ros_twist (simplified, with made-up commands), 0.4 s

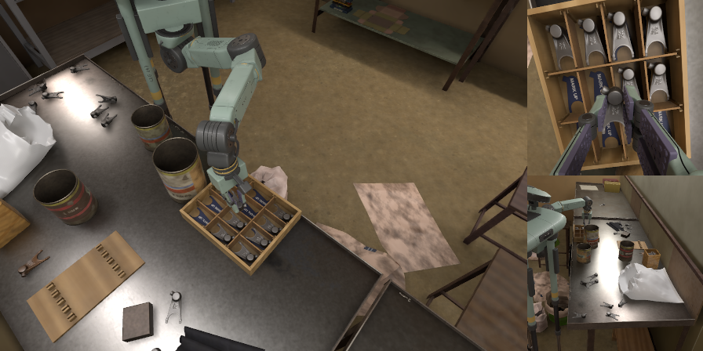R 862 -2 96, 12 7 -99, 33 -94 -3, 21. Base. Camera 1289 -87 840, -53 20 -82, 37 93 -1

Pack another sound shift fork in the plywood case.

twist: {linear: {x: 0.012, y: 0.077, z: -0.014}, angular: {x: -0.03, y: -0.02, z: 0.35}}
gripper: {position: 0.016}
cmd_vel: {linear: {x: 0.000, y: 0.000}, angular: {z: 0.000}}
